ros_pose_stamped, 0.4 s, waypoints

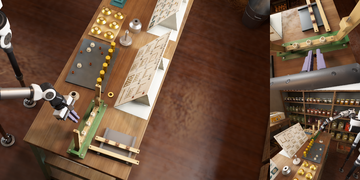R 699 -171 913, 57 -1 -82, -2 -100 0, 11. Base. Camera 1015 -739 2404, -6 49 -87, 94 32 12
pose: {position: {x: 0.6991, y: -0.1707, z: 0.9129}, orientation: {x: 0.954, y: -0.007, z: 0.299, w: 0.004}}
gripper: {position: 0.0109}
base: {forward: 0.0000, left: 0.0000, turn_left: 0.000}

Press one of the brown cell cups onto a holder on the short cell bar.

pose: {position: {x: 0.7257, y: -0.2032, z: 0.9137}, orientation: {x: 0.955, y: -0.007, z: 0.298, w: 0.002}}
gripper: {position: 0.0000}
base: {forward: 0.0000, left: -0.0001, turn_left: 0.000}
